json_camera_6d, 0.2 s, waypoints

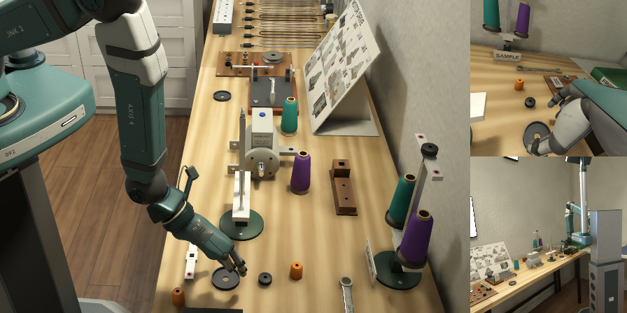R -16 208 1035, 26 58 77, 71 42 -57, 46, tips 15 5 124, 15 89 126, 6 44 74. Base. Camera 848, 0 -80 -60
{"arm": {"position": [-0.016, 0.208, 1.035], "rotation": [0.656, -0.692, 0.300, 0.707, 0.424, -0.566], "gripper": 0.046, "thumb": [0.015, 0.005, 0.124], "index": [0.015, 0.089, 0.126], "middle": [0.006, 0.044, 0.074]}, "base": [0.000, 0.000, 0.000]}

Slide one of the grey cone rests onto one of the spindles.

{"arm": {"position": [-0.016, 0.208, 1.035], "rotation": [0.657, -0.691, 0.301, 0.706, 0.424, -0.568], "gripper": 0.048, "thumb": [0.015, 0.003, 0.124], "index": [0.015, 0.089, 0.125], "middle": [0.006, 0.044, 0.074]}, "base": [0.000, 0.000, 0.000]}
